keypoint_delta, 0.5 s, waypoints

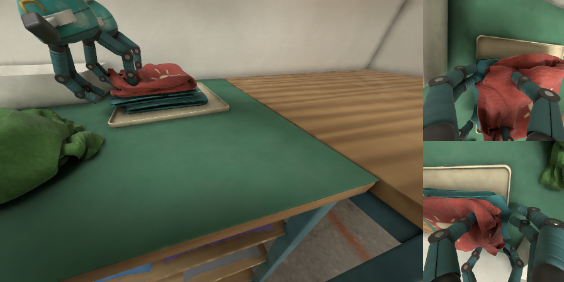R -210 80 315, 14 94 31, -91 24 -32, 63, tips 0 -39 145, 12 46 146, -12 36 147. L -244 77 434, 13 95 30, 91 -23 33, 60, tips 0 41 145, 12 -36 147, -12 -38 145. Base. Head 6 36. Camera 146, 0 58 81, 100 0 0

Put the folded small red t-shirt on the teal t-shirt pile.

R493500497495502499507499503t500501500i500490501m500500500 L492503497470507489532491511t500482498i500516497m500517499 B500500500
